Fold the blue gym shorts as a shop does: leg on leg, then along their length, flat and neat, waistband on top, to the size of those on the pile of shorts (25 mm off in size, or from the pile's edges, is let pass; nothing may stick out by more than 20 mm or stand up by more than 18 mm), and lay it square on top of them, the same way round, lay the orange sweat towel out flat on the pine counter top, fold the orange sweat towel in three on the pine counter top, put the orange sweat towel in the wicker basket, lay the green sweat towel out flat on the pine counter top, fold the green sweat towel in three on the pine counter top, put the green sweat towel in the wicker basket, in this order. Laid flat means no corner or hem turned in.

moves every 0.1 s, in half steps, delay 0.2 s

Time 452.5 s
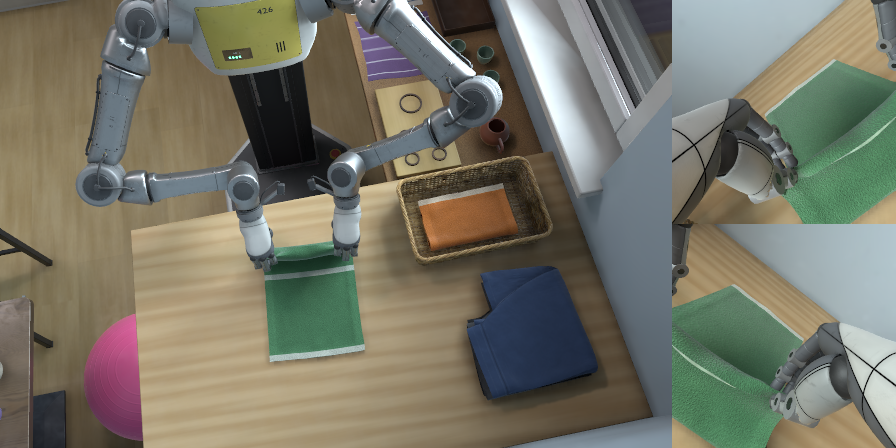C568 R438859369503600494517494402002t517542633i524560635m506561636r489555631e343806404 L485859374499600494499506600000t518456633i525441635m507441634r489445631e562772428

R501524477t501514495 L503524475t501489496
R502526479t501514495r500499500e509500496 L501524477t501489496
R502526481t501514495 L502526479t501489496
R500526482500500500500t501514495 L502526481t501489496
R501526484t501514495 L502526481t501489496
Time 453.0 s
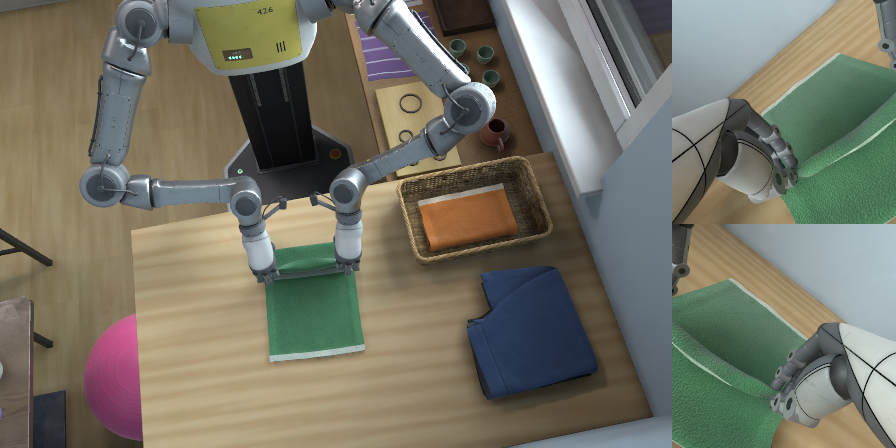C568 R438866362503600495517494402002t517542634i524559635m506561636r489555631e345807403 L486866367499600494499506600000t518456633i525441635m507441634r489445631e559776426

R501524484t501514495 L501524484t501489496e484512491
R499522486t501514495 L501522485t501489496
R500516492t501514495 L500514490t501489496
R500508498t501514495 L499506496t501489496
Rt501514495 Lt501489496
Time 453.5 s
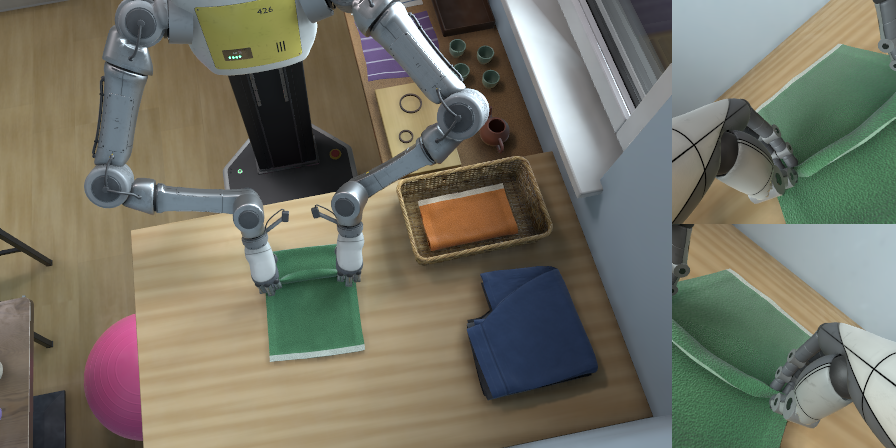C568 R439874357503600495517494402002t517542634i525559635m506561636r489554631e347809404 L486874361499600494498506600000t518456633i525441635m507441634r489445631e555780425

Rt501514495 Lt501489496
Rt501514495 Lt501489496
R500498498t501514495 L500500500t501489496
R501498494t501514495 L499500496t501489496
R501498494t501512496i499493497m500496497r500501500 L499498494t500491497i499507498m500501500r500499500
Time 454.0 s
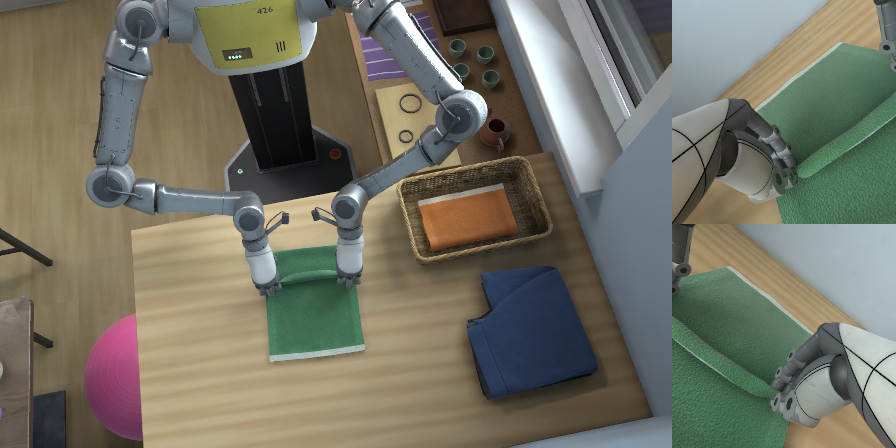C568 R439874357503600495517494402002t517542634i525559635m506561636r489554631e347809404 L486874361498600494499506600000t518456633i525441635m507441634r489445631e555780425

R501498494t500506499i500497499m500497499r500504500 L501498494t500496499i499503499m500500501r500496500
R501498494t499497500i500504500m500503499r500509500 L501498496498500500500t499506501i500496500m500495501r500491500
R501498494498500500500t499494501i500505500m500503500r500506500 L499498496t499507501i500494500r500491500
R499498496i500505500m500503499r500507500 L499498496t499508501m500495500
R499498496498500498500t499494501i500504500m500502500 L499498494498500498500t499507501r500497500
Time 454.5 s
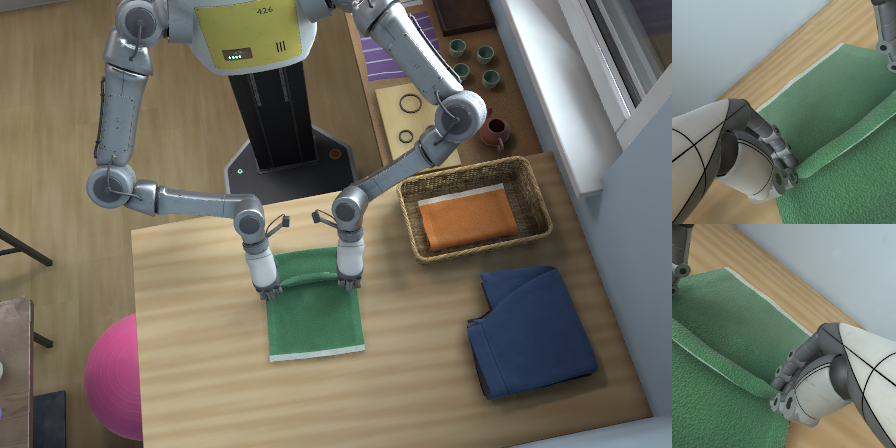C568 R439874354503600494517494402007t517540634i525562635m506563635r489561631e348809403 L486874359498600493499507600006t517460634i525438635m507437635r489437631e555781425

R499498494498500498500t499495500i500503500m500503500r500505500 L501496494t499507500i500497500m500497500r500497500
R501498494t499495500 L501498496498500500500t499506500r500497500
R501496496498500500500i500502500m500503500r500504500 L501498496498500500500t499506500i500496500m500496500r500496500
R501496496t500497500i500502500 L499498496t499505500
R501498496t499496499i500504500m500504500r500504500 L499498494498500500500t499506500i500496500m500495500r500495500
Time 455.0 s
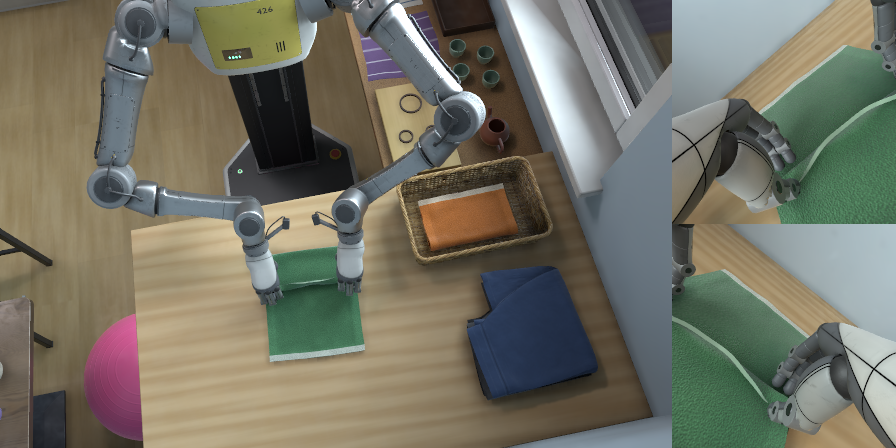C568 R439874353503600493517493402018t516532634i525567635m506567635r489567631e348809403 L486874357498600492499508600019t515469634i525433635m507433635r489433631e554781424

R501498496498500498500t500498500m500503500 L499498494i500497500
R501498496i500504500m500504500r500503500 L499498496498500500500t499505500i500496500m500496500r500495500
R501498496t499497500i500506500m500505500r500506500 L499496496t499508500i500493500m500494500r500494500
R499496496498500500500t499493500i500508500m500508500r500508500 Lt498511499i500491500m500491500r500491500
Rt498489499i500510500m500510500r500511500 L500498498t498511499i500491500m500491500r500492500
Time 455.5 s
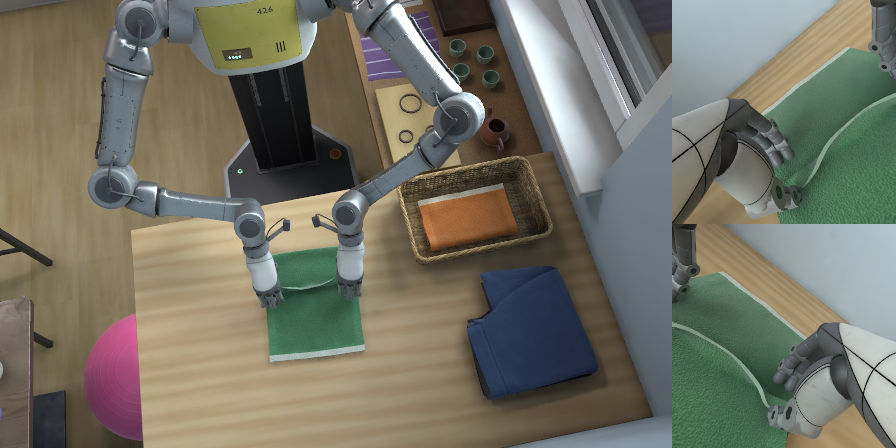C568 R440874351504600492517491402027t515529634i525573635m506573635r489573631e349809403 L486873355498600490499510600034t514477634i525426635m507426635r489425631e554781424

Rt499492500 Lt499505500
Lt500498500
Lt501495501r500499500
hold
hold
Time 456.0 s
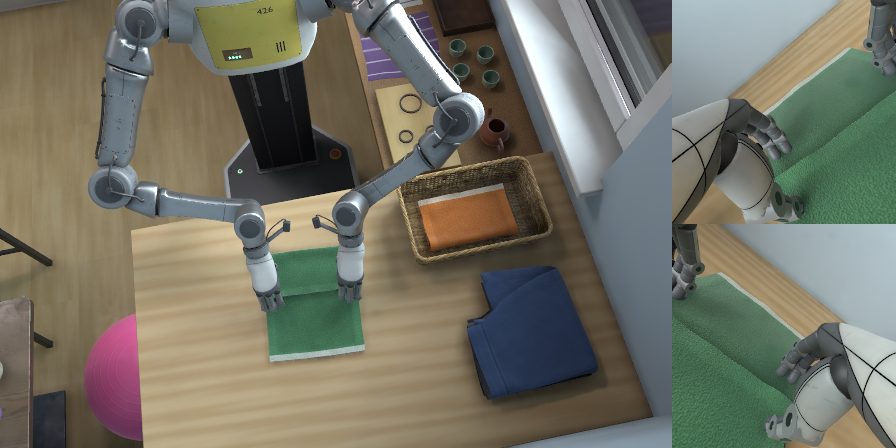C568 R440873350503600491517490402047t513519634i525582635m506582635r489583631e349809403 L486873355498600490499510600051t513484634i525418635m507417635r489417631e554781424

hold
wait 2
R501488496e502488489 L500486498
R500476492 L500476492
R500474482502500500500 L500474482
R501480475 L501480475e488476480
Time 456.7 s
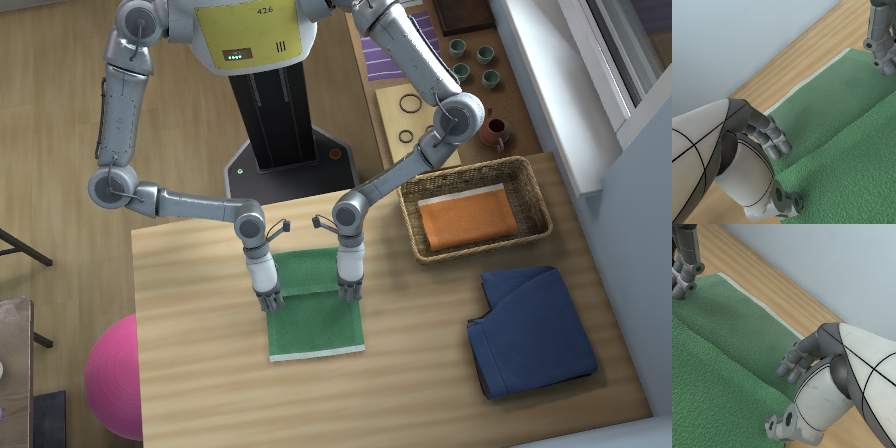C568 R440873350503600491517490402047t513519634i525582635m506582635r489584631e349808402 L486873355498600490499510600048t513481634i525417635m507417635r489417631e554781424

R503484465502500502500 L503484467502500500500e483478477
R504488458502500502500 L504486458504500499500
R504492452 L503490454
R503492448502500500500 L504492450502500500500
R505496446504500499500e528478478 L505496448504498499500
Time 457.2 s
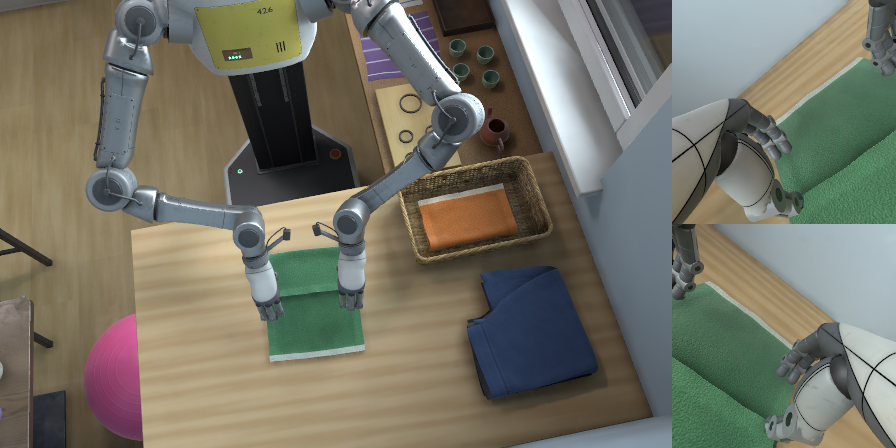C568 R441868341503600493517493402047t513519634i525582635m506582635r489584631e352803397 L487868345498600492499508600047t513481634i525417635m507417635r489417631e550775419

R505496444504500499500 L505496444
R504500442502500502500 L504498442502500500500
R504502442502500502500 L503502444504500499500e458496474
R505504446502500500500 L505504446e453496471
R503504448502500500500 L506506450502500500500
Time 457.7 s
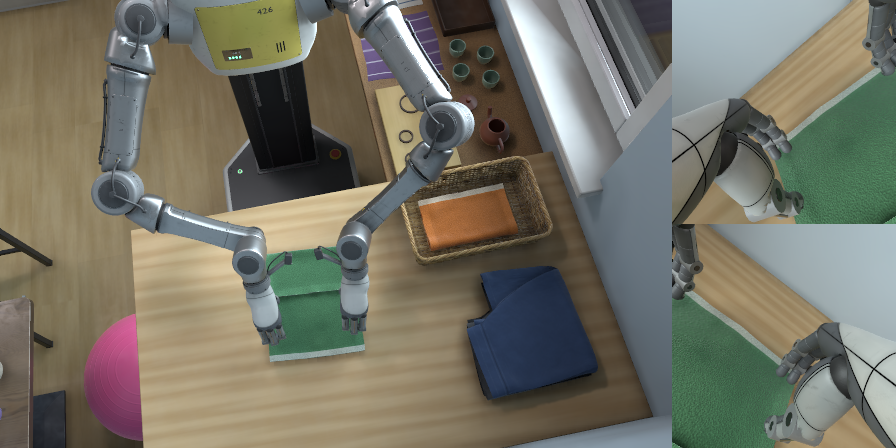C568 R442868325502600497517497402047t513519634i525582635m506582635r489584631e360798392 L488868330498600496498504600047t513481634i525417635m507417635r489417631e542773412

R504508452502498500500 L502508453502500500500
R503508456502500500500 L503508456502500500500
R503512465 L503510465
R502514471500500500500 L503514473500498500500
R502520481 L500520482
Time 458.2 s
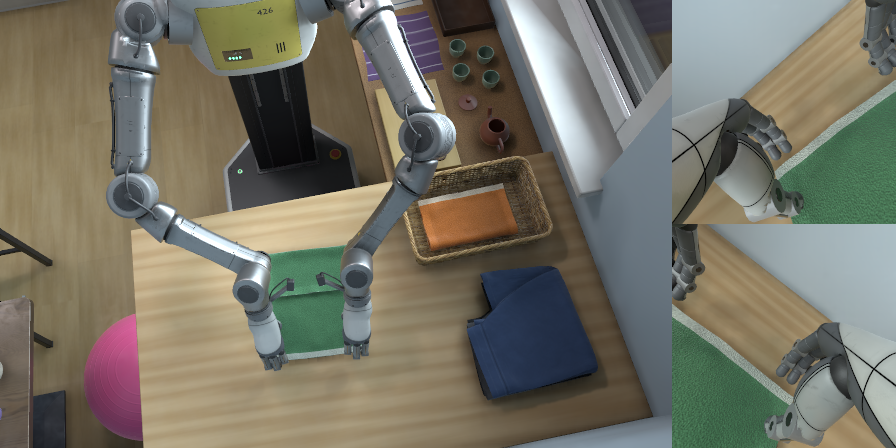C568 R443871313502600500518500402047t513519634i525582635m506582635r489584631e368796390 L489870318499600499498501600047t513481634i525417635m507417635r489417631e533773408

R500522488 L500522490500500500500
R499514496500500500500 L502514498
R498504502 L500504502
hold
hold
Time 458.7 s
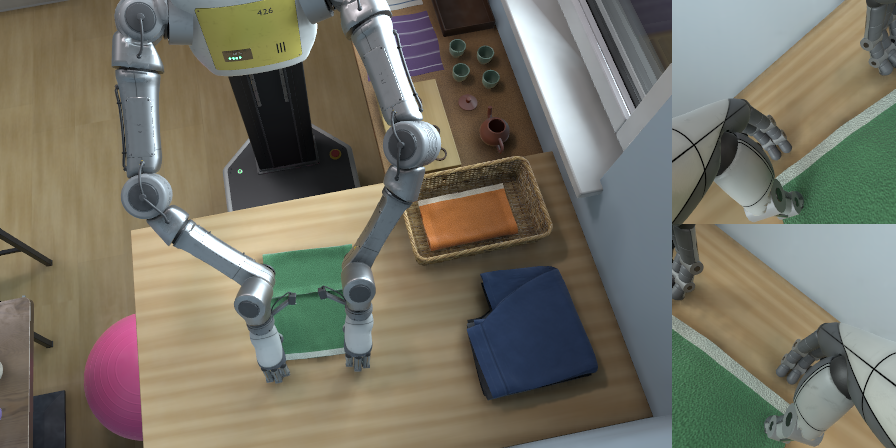C568 R444876307502600501518501402048t513519634i525582635m506582635r489584631e375798390 L490876313498600500498500600047t513481634i525417635m507417635r489417631e526778406

hold
R500502502 L500500502
R500504502
R498504502t500501500 L499502504
R498506502 L499502504
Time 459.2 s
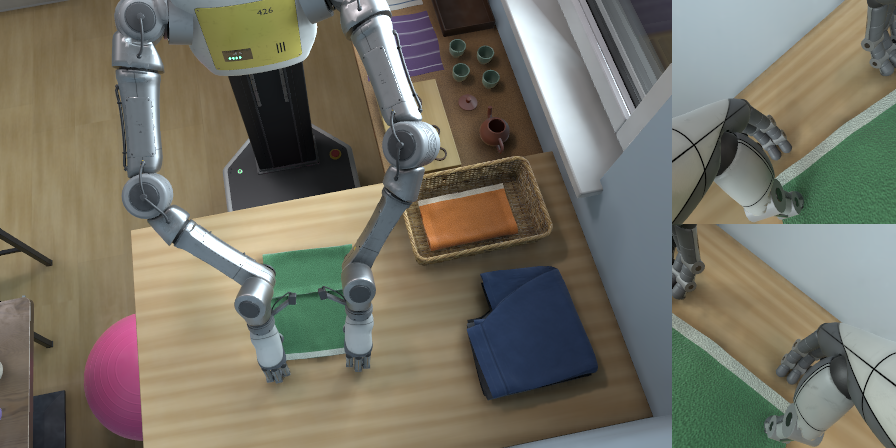C568 R444876307502600501518501402048t513518634i525582635m506582635r489584631e375798390 L490876312498600500498500600047t513481634i525417635m507417635r489417631e525778406

R498504502
Rt500503500i500499500m500498500r500499500 L498502502t500498500i500501500m500501500r500502500
R499504504t500503500m500499500r500495500 L499502504t500497500r500504500
R497504507t501508499i500496500m500498500r500494500 L500502508t500492499i500503500m500502500r500505500
R498504509t500503500i500498500m500498500r500498500 L500502508t500498500m500502500r500502500
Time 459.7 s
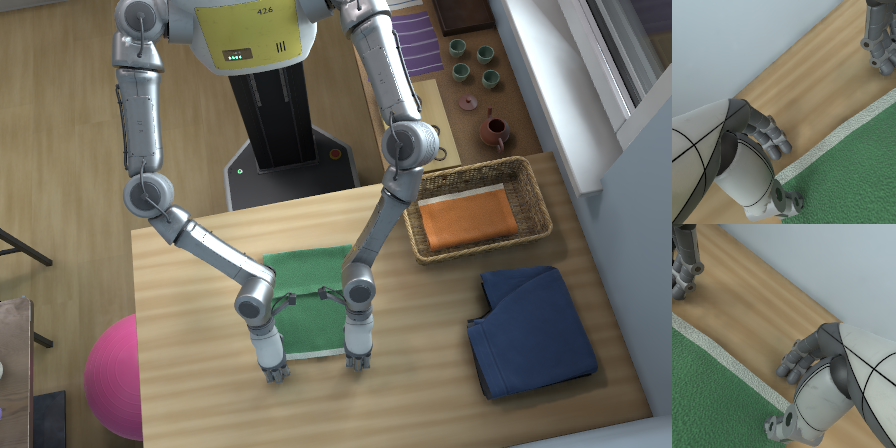C568 R444876307502600501518501402047t513519634i525582635m506582635r489583631e376798390 L490876313498600500498500600047t513481634i525418635m507418635r489418631e525779406

R498504509t501504500i500496500m500495500r500498500 L500502508t501496500i500504500m500504500r500503500
R499504506t500503500i500496500r500498500 L499502506i500504500m500504500
R500504508t500503500i500496500m500495500r500496500 L500502508t500497500i500504500m500504500r500504500
R500502508i500496500r500496500 L500502508t501497500i500504500m500504500r500503500
R500502508t500503500i500496500m500496500r500496500 L500502508i500501500m500501500r500504500
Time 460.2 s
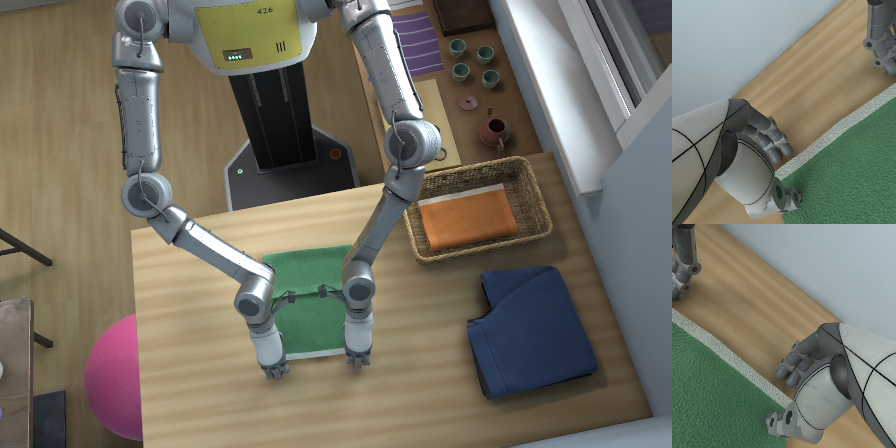C568 R443876309502600501518501402037t514523634i525577635m506577635r489578631e374798391 L490876314498600500498500600036t514475634i525423635m507422635r489423631e526779407

R500502508t500502501i500496500m500497500r500496500 L500502508t500501500r500501500
R500502508t500502501i500496500m500496500r500496500 L498502509t500498500i500503500m500503500r500504500
R500502508t500502501i500496500m500496500r500497500 L498504511t500498500i500504500m500504500r500504500
R498504509t501504500i500496500m500496500r500496500 Lm500504500r500505500
R498504509t501504500i500496500m500497500 L500504508t500498501i500504500m500504500r500504500
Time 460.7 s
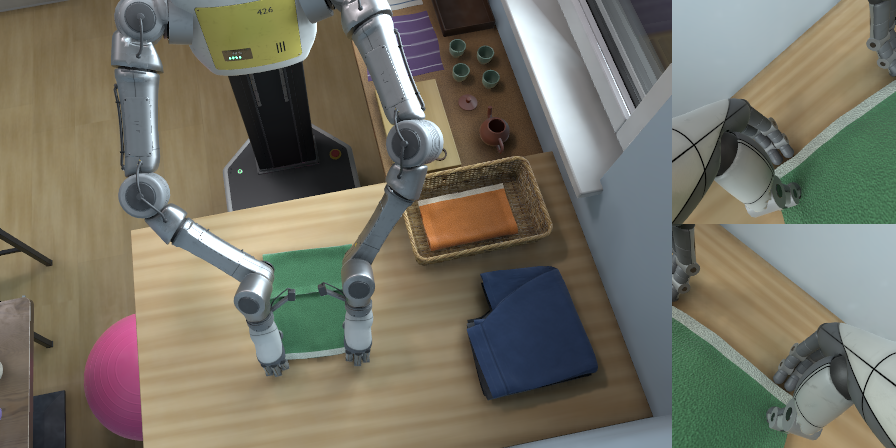C568 R443876310502600501518501402026t515528634i525571635m506571635r489571631e373799391 L490876315498600500498500600029t515472634i525426635m507426635r489428631e528779407

R498502509t501504500i500496500m500496500r500496500 L500504510t500497501i500504500m500504500r500504500
R500502508r500497500 L500504510t500498501i500504500m500504500
R500504508t500503500i500496500m500496500r500496500 L500506510t500497500i500505500m500504500r500504500
R500504508t500503500m500496500r500496500 L500506510t501496500i500505500m500504500
R500504508t500503500i500496500m500496500r500496500 Li500505500m500505500r500504500
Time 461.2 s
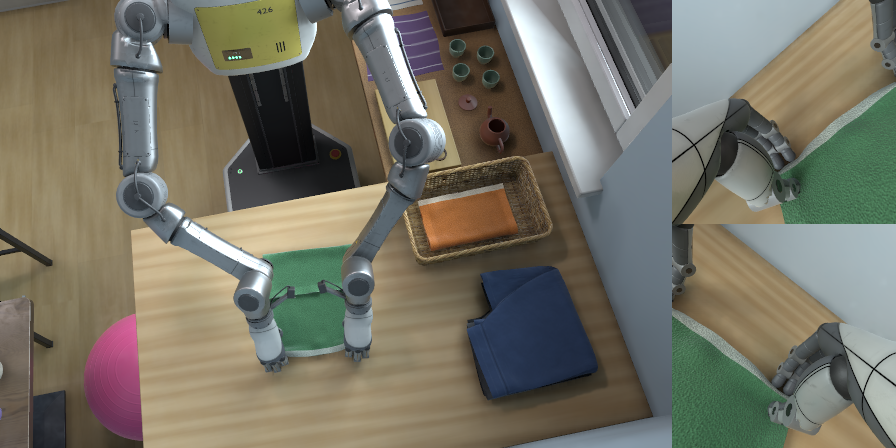C568 R443876311502600501518501402015t516534634i525565635m506566635r489566631e371799391 L490876317499600500498500600019t516467634i525432635m507432635r489434631e529779408

R500504508t500502501i500496500m500496500r500496500 L500506508t500498501i500505500m500505500r500504500
R498504509t500502501i500495500m500496500r500496500 L500504508t500497500i500505500m500505500r500504500
Rt500502501i500495500m500495500r500496500 L498504509t500497500i500505500m500505500r500505500
R499506506t500503501i500495500m500495500r500496500 L497506507t501497500i500506500m500505500r500505500
Rt501504500i500494499m500494499r500496500 Li500506500m500505500r500505500
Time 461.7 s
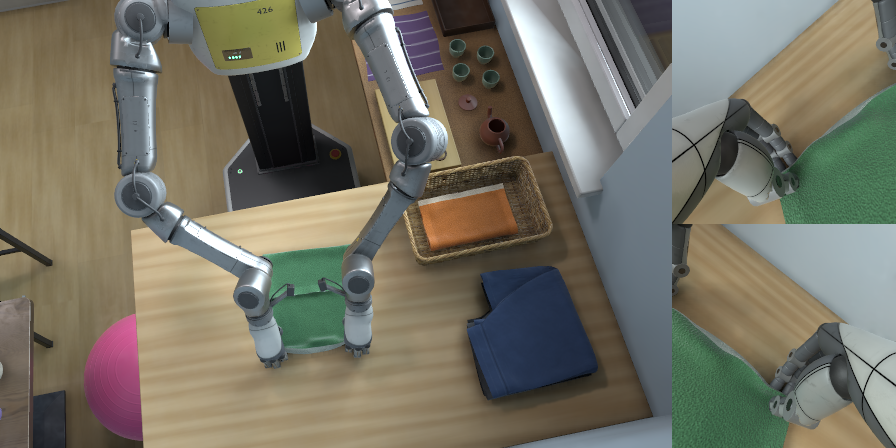C568 R443876313502600501518500402003t517540634i525559636m506560636r489559631e370800392 L490876318499600500498500600005t517461634i525439636m507440635r489440631e530779409

Rt501505500i500493499m500493499r500496500 L499504504t500497501i500507500m500505500r500505500
R499506504t500501499m500492498r499496500 L499506504t501496500i499508498m500506499r500505500
Rt501507498i498495498m500496498r499495500 Lt501495500m500507499
R499504504t502514496i497491497m499494497 Lt501494498m499504498
Rt502521494i497489496m499493496 Lt501487496i497509497m499506497
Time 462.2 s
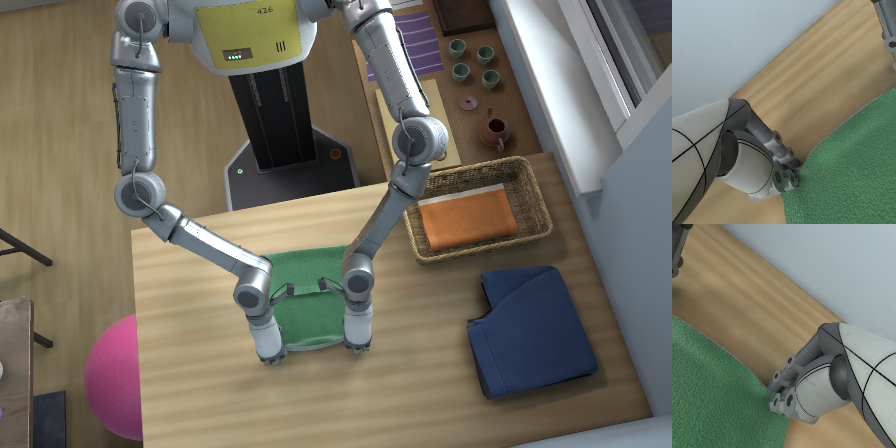C568 R443876313502600501518500402001t517539635i526557636m507557637r489554631e370800392 L490876318498600500498500600001t517460635i526444636m507442637r489447632e531779409

Rt503522493 L499506506t502481493i496513495m499508495
Rt502521493 Lt502480493
Rt502521493 Lt502480493
Rt502521493 Lt502480494
Rt502521493 L499504504t502480494
R498494509t502521493 L500494510t502480494
R497482515t502521493 L499484516t502481493
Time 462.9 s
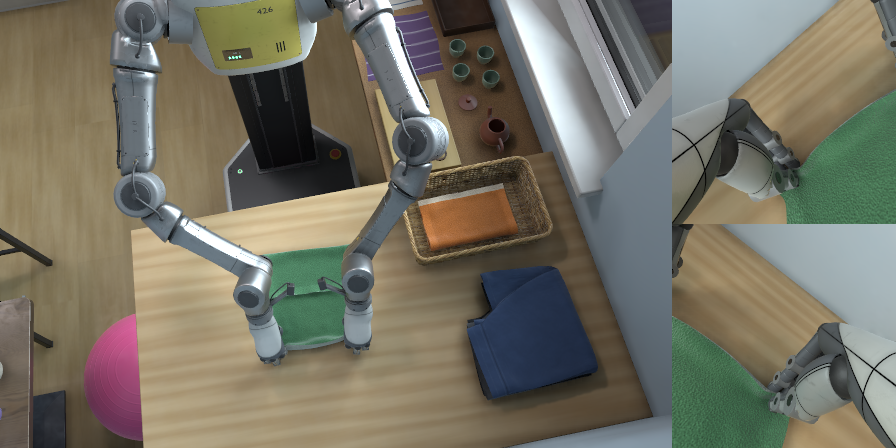C568 R443876313502600501518500402000t517540635i526556636m507557637r488551631e370800392 L490876318498600500498500600000t517460635i526444636m507443636r489448632e531779409

R496472519t502521493m499492496 L498474519t502481493
R496466521t502521493 L497468523t502481493
R497466523t502521493 L497466525t502481493m499508496
R497468523t502521493 L497466523t502481493
R499468525t502521493m500491496 L499466523t502481493
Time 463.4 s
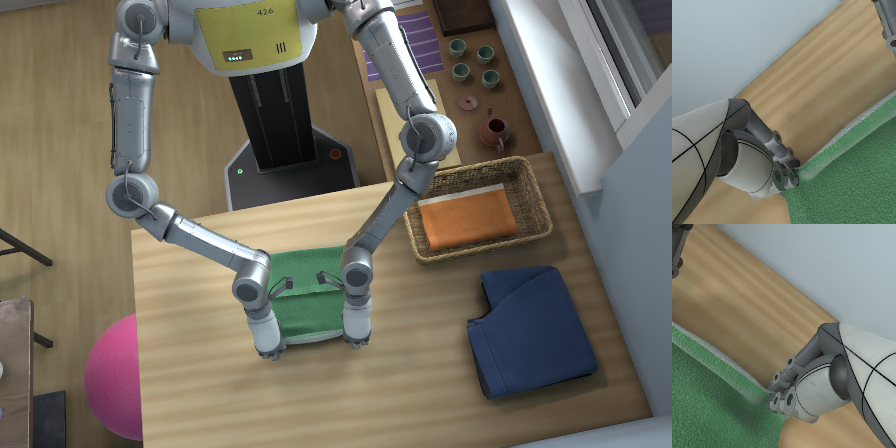C568 R442870317502600501518500402000t517540635i527557636m506557637r488551631e364798392 L489871322499600499498501600000t517459635i526443637m507443637r489449632e537774410

R497468525500500502500t502521493 L497468525t502481493e515472501
R497468527t502521493 L497468527t502481493
R496468527t503521493i496487496e485484495 L497468527t502481493
R496470529t503521492 L497468527t502481493
R496470529t503521492 L498470529t502481493
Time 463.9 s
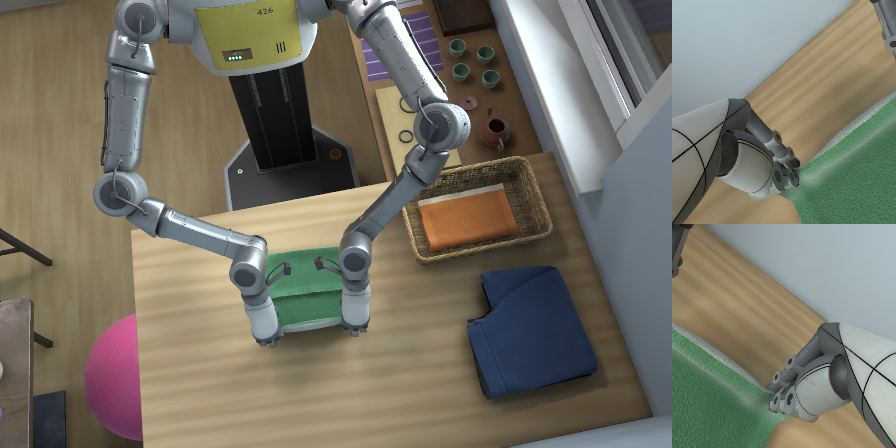C568 R442863322501600500518500402000t517540636i527557636m506557637r488551631e359796391 L489863328498600499498501600000t517459635i526443637m507443636r489449632e542768411

R498472529t503522492 L496474531t502481493
R498474531t503522493 L496476531t502481493
R496476531t503522493 L496476531t502481493
R494480532t503522493 L497478533t502481493
R497482533t503522492 L497482533t502481493e511484506
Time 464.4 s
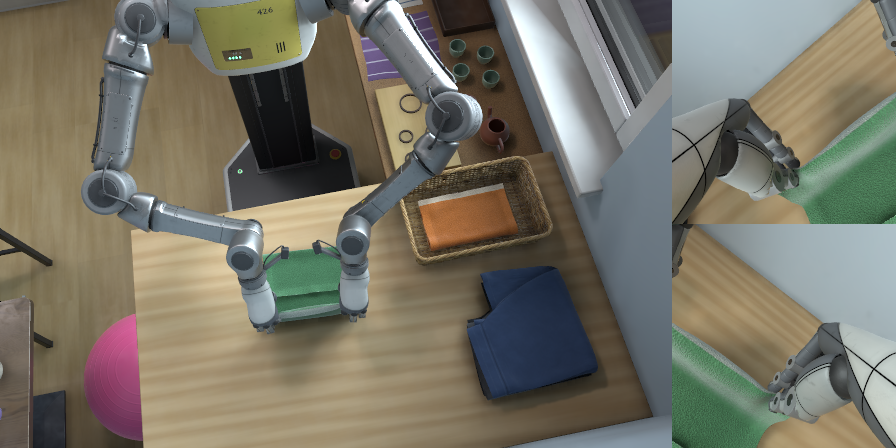C568 R441856330502600500518500402000t517540636i526556636m506557637r488551631e354793391 L488856335498600499498501600000t517459635i526443636m507443636r489449632e548763414

R497486533t503522492 L495486534t502481493
R497488533t503522492 L497488533t502481493
R495492534t503522492e490498502 L495492534t502481493
R495496534t503522492e490498502 L497494533t502481493
R497498533t503522492 L497498533t502481493
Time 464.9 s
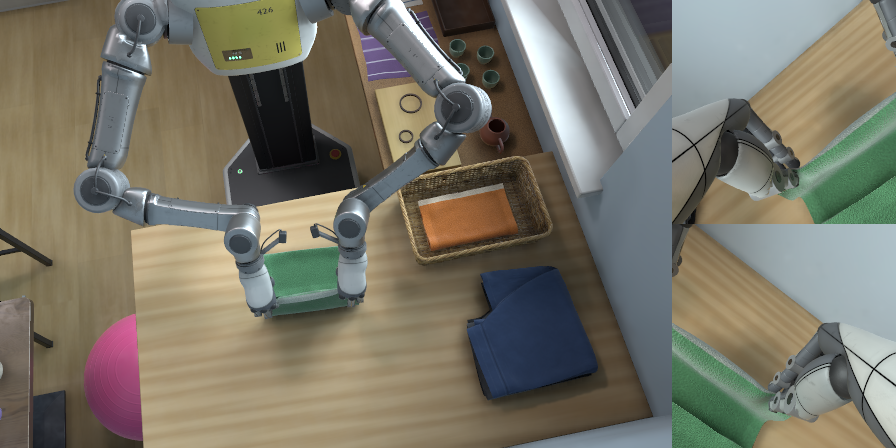C568 R440851338502600500518500402000t517540636i526557636m506557637r488551631e350793393 L487851344498600499498501600000t517459635i526443636m507443636r489449632e552760417

R497502533t503522492 L497502535t502481493
R495504534t503522492 L495504534t502481493
R495508534t503522492 L495508534t502481493
R497512533t503522492 L497512533t502481493e503506504
R497514533t503522492 L496514531t502481493e503506504
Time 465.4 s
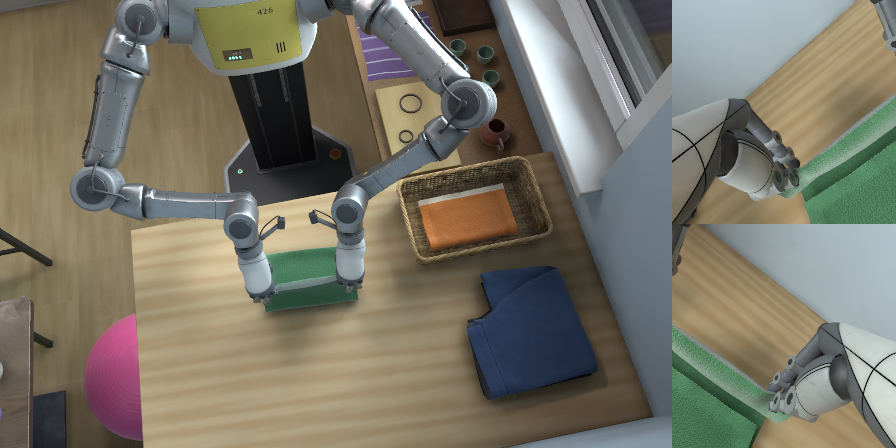C568 R439851347502600500518500402000t517540636i526557636m506557637r488551631e347795394 L486851352498600499498501600000t517459635i526443636m507443636r489449632e555761419

R496516531t503522492 L496514529t502481493
R496520531t503522492 L496518531t502481493
R496520529t503522492 L496522531t502481493
R496522529t503522492 L498522529t502481493
R496524527t503522492 L496524527t502481493
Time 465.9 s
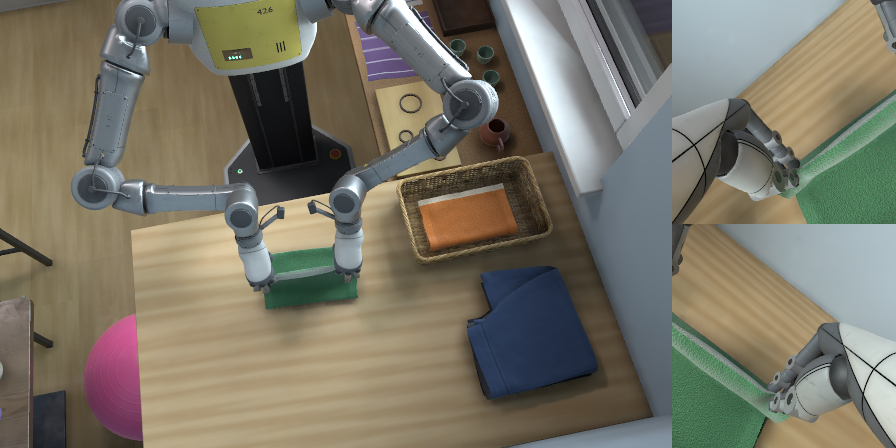C568 R438856356502600501518500402000t517540636i526557636m506557637r488551631e345800398 L485856361498600500498500600000t517459635i526443636m507443636r489449632e557765422

R497524527t503522492e498512509 L496524527t502481493
R497524525t503522492 L497526525t502481493
R497524523t503522492 L499526525t502481493
R497526523t503522492 L499526523t502481493
R496526521t503522492 L497524523t502481493e496518503
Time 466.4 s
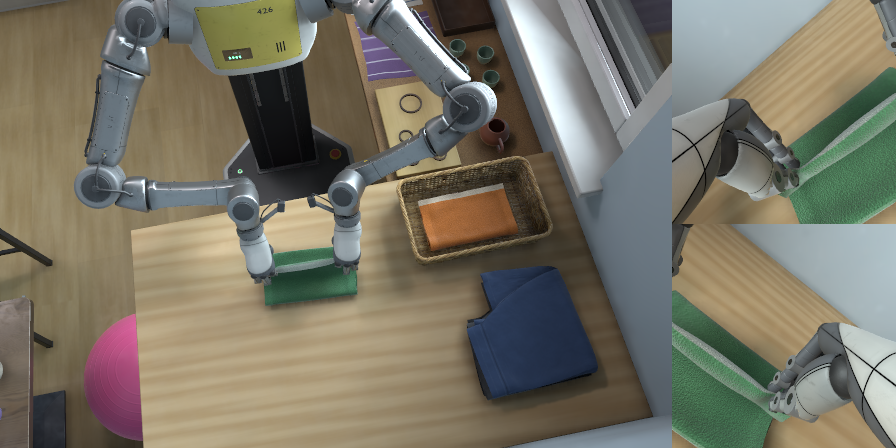C568 R437862362501600501518500402000t517540636i526557636m506557637r488551631e344803401 L485862367498600500498500600000t517459635i526443636m507443636r489449632e558771424

R496524521t503522492 L496524521t502481493
R496524519t503522492 L498524519t502481493
R497522517t503522492 L497520517t502481493
R498512511t503522492 L498512511t502481493
Rt503522492 Lt502481493
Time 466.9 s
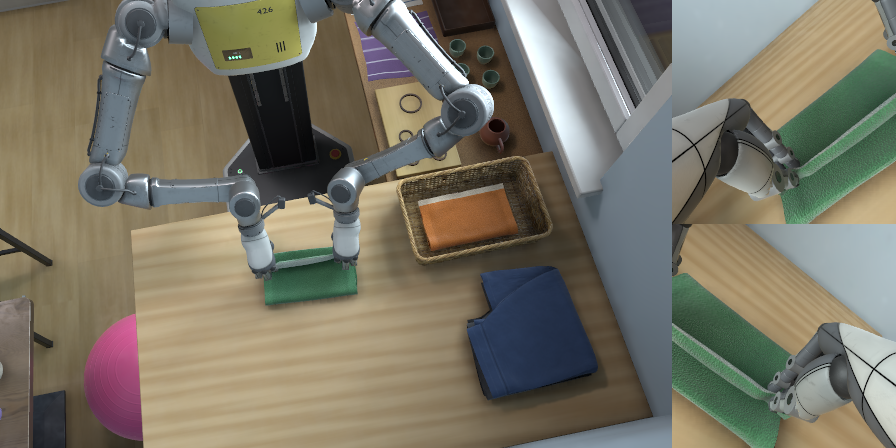C568 R437869367501600501518500402000t517540636i526557636m506557637r488551631e344808405 L484870372498600500498500600000t517459635i526443636m507443636r489449632e558776426

Rt503522492 Lt502481493
Rt503522492 Lt502481493
Rt503522492 Lt502481493
Rt503522492 Lt502481493
Rt503522492 Lt502481494
R500500500t503522492 Lt502481494
Rt503522492 Lt502481493
Rt503522492 Lt502481493
Rt503522492 Lt502481493
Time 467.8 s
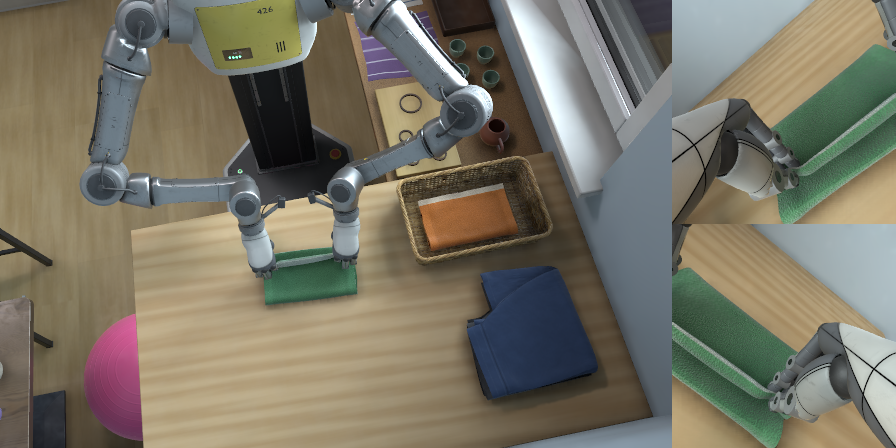C568 R437871368501600501518501402000t517540636i526556636m506557637r488551631e344809406 L484871373498600500498500600000t517459635i526443636m507443636r489449632e558778426

Rt503522492 Lt502481493
R499498504t502520493i497489496m500492496r500501500 L501498504t502483494i497512495m500507497r500499500
R499498506t501511496i498498499m500498497r500506500 L499498506t501491497i498505498m500501498r500494500
R498498509t501506498i498499499m500499498 L500498508t500496499i499500499m500499499r500493500
R498498509t500500499i499507500m499504498r501508500 L498498511t500502500i499493500m499494499r500492500
R498498509t501504499i500504500m499500499r500503500 L500498510t500499500i499498499m499499499r500496500
R498500509t500501499i500508499m500503499r500505500 L500498510t500503499i499496498m500496499r500494500
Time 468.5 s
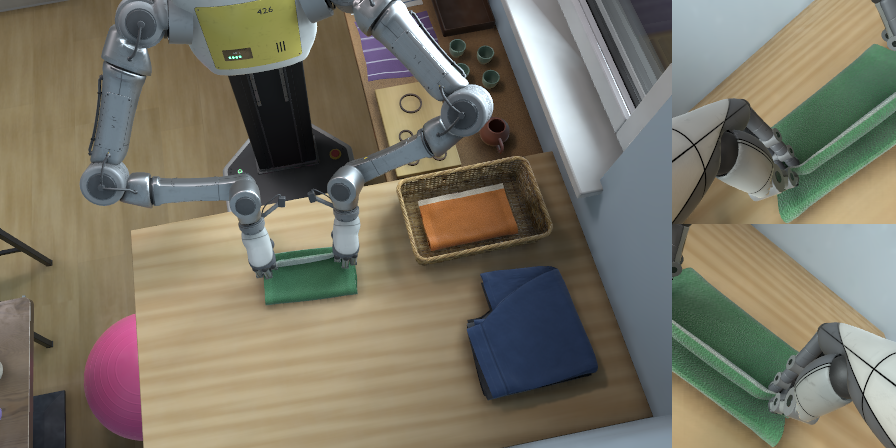C568 R436871369501600501518500402002t517539635i525557636m507558636r488556631e343809406 L484871374498600500498500600002t517459635i526441637m507441636r489443631e558778426

R498500511t500502499i500501497m500501500r500502500 L500500510t500501500i500500499m500499500r500498500
R498498511t500498499i500503497m500504500r500505500 L498500509t499505499i500496499m500496500r500495500
R498498509i500500499m500502500r500502500e499496496 L498498509t500502500i500499500m500499500r500498500
R498498509t499494500i500503501m500505500r500505500 L498498511t499505500i500496500m500496500r500495500
R498498509 L500498510t500502500i500498501m500498500r500498500
